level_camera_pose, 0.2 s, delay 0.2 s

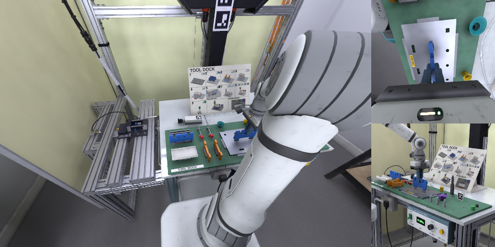R 311 474 433, 1 100 0, -16 0 99, 8. Camera 562, 0 70 72, 100 0 0
R578619358501600500484500599008

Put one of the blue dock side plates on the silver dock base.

R578620359500600500484500599000
